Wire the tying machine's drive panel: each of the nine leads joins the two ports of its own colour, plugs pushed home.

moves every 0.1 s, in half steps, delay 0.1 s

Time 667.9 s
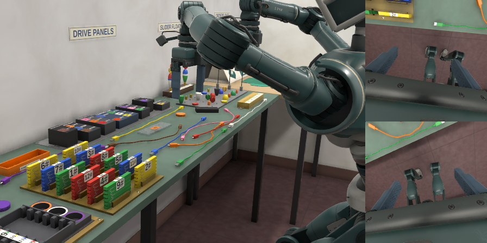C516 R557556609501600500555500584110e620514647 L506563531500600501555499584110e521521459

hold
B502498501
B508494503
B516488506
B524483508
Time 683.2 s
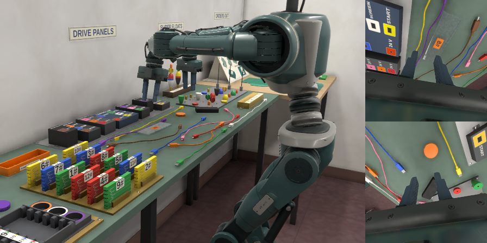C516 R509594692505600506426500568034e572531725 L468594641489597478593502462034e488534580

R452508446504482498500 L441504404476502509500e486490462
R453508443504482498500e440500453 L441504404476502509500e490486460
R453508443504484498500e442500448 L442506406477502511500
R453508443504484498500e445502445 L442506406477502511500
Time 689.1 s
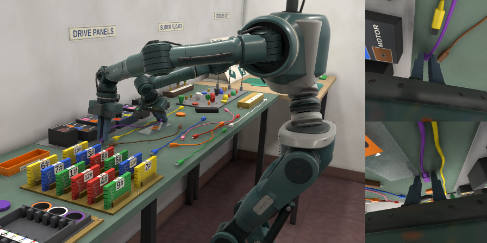C516 R484621664532576556413500550021e535557652 L435616585492599485589501454011e485541538

hold
R501504502500500500479
hold
hold
hold
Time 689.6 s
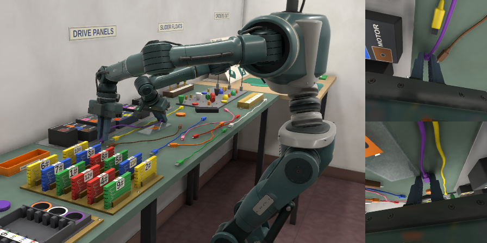C516 R484621664532576556413500550012e536557652 L435616585492599486589501454011e485541538

hold
hold
R497496499499502503500 L502490504503498501500
R494484496498504505500 L503478507505492502500
R492460493495508509500 L506460517508486503500
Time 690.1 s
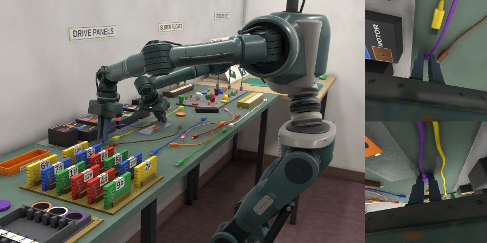C516 R484621664532576556413500550011e535557653 L435615585492599486589501455011e485540537

R491440491495512513500 L508446530512480503500
R490428498493516523500 L508434545518474505500e499468494
R489422505490522529500 L510430562521470508500e499470498
R488418521489526536500e507462594 L511434574521466508500e496478511
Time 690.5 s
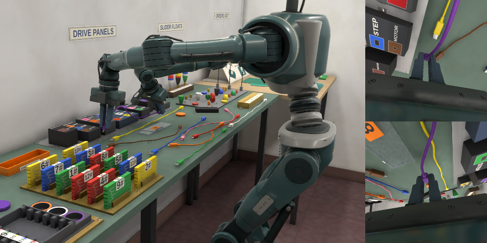C516 R482610663527582551418492557011e535553665 L437604592490599495595508469011e485536535

R484422532487530542500e514448600 L509444584524464508500e495484522
R487440546486532544500e525448603 L507460594527462509500
R491458555483534544500e540470601 L509478602527460509500
R494474565483534544500 L506492606528460509500
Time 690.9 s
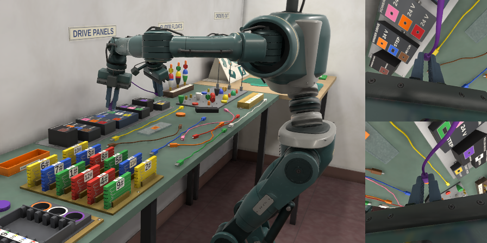C516 R479594670510592538438476574011e538543687 L439592610484598509599517497011e484532540

R494482571486532544500 L505500608529458510500
R494486576487532546500 L504504609529458510500
R494484576487534546500 L505502608529458510500
R496486575486532544500 L505502607529458510500
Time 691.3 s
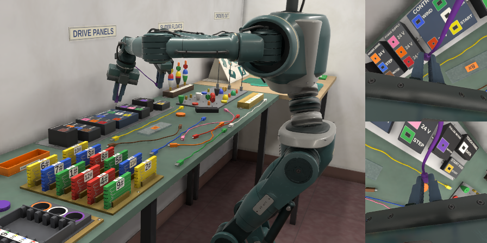C516 R478589685485595528468469590011e551544706 L440591633472593523593520531011e483534552

R493486574486532544500 L505502607529458510500e507510579
R494486576486532544500 L505500607528458511500
R494484576486532544500 L506500606528458511500
R493484574485532547500 L505502604529460510500
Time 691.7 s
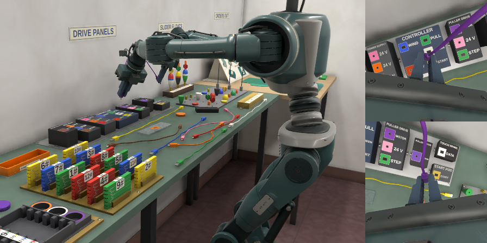C516 R477586701460588525502474597011e566548719 L441591656457585530576516562011e485537568

R494488571487532546500 L503504598529460510500
R495502563487530542500 L500514582525462510500
R492518548489526536500 L496526562522468509500
R490534529492520526500 L492538535516476506500
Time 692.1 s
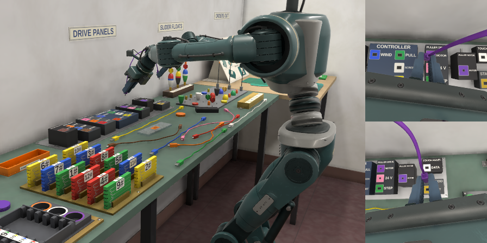C516 R476584716439574528531490595011e579553725 L442593677442575532554506584011e493543588

R491540513495514518500 L491544513511484504500
R495534503 L495534503505492502500
R497520499499502503500 L497520499
R500508500 L499508498
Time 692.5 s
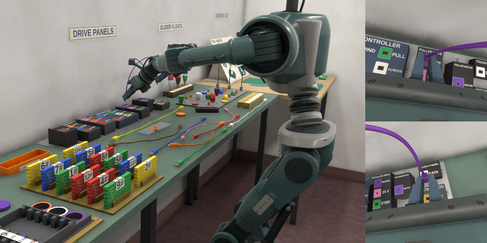C516 R474591720432566532542499591011e583559724 L440601682436571530542499591011e498548596

Le497494499
hold
hold
L497504499
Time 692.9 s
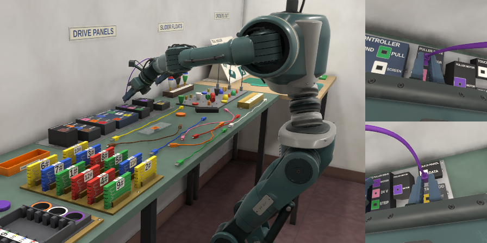C516 R474592720432566532542500591011e583560724 L440602682436571530542499591011e498548596

L496510497
L496514497
L495516498500498500500
L498516501
